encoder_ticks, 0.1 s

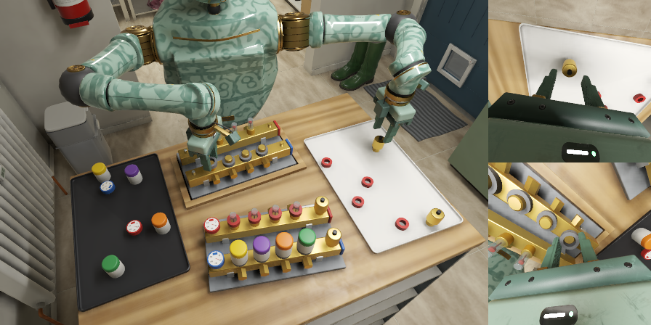R joints 119 21 -95 99 -110 107 -22, 487 -50 91, 0 0 -100, 91 -41 0, 34. L joints 124 83 -100 110 139 -123 -12, 438 442 83, 0 -1 -100, 99 15 0, 47. Torso joints 216. Base. Camera 1056 15 767, -63 3 -78, 10 99 -4
3406,2283,966,3175,800,3269,1792,34,3462,2989,916,3294,3629,652,1914,47,216,0,0,2048

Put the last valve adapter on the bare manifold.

3393,2282,961,3179,792,3257,1803,24,3462,2989,916,3294,3629,652,1914,47,216,0,0,2048
